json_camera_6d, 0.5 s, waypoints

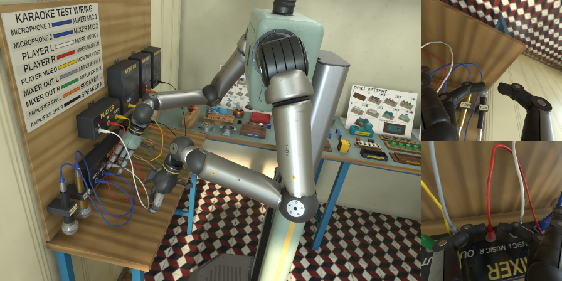R -365 87 1239, -45 82 35, -9 35 -93, 17, tips 0 -18 128, 23 102 129, 0 17 130, -23 103 129. L -196 210 975, -48 80 36, 16 49 -86, 19, tips 0 19 129, 23 -102 129, 0 -18 131, -23 -102 129. Base. Camera 821, 9 -87 -48
{"right": {"position": [-0.365, 0.087, 1.239], "rotation": [0.889, 0.450, 0.083, -0.088, 0.346, -0.934], "gripper": 0.017, "thumb": [0.000, -0.018, 0.128], "index": [0.023, 0.102, 0.129], "middle": [0.000, 0.017, 0.130], "ring": [-0.023, 0.103, 0.129]}, "left": {"position": [-0.196, 0.210, 0.975], "rotation": [0.862, 0.354, 0.362, 0.160, 0.488, -0.858], "gripper": 0.019, "thumb": [0.000, 0.019, 0.129], "index": [0.023, -0.102, 0.129], "middle": [0.000, -0.018, 0.131], "ring": [-0.023, -0.102, 0.129]}, "base": [0.000, 0.000, 0.000]}

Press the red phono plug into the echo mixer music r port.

{"right": {"position": [-0.366, 0.088, 1.242], "rotation": [0.890, 0.448, 0.082, -0.086, 0.341, -0.936], "gripper": 0.004, "thumb": [0.000, -0.011, 0.129], "index": [0.023, 0.102, 0.129], "middle": [0.000, 0.009, 0.131], "ring": [-0.023, 0.103, 0.129]}, "left": {"position": [-0.197, 0.210, 0.975], "rotation": [0.862, 0.354, 0.362, 0.160, 0.487, -0.858], "gripper": 0.019, "thumb": [0.000, 0.019, 0.129], "index": [0.023, -0.102, 0.130], "middle": [0.000, -0.018, 0.131], "ring": [-0.023, -0.103, 0.129]}, "base": [0.000, 0.000, 0.000]}
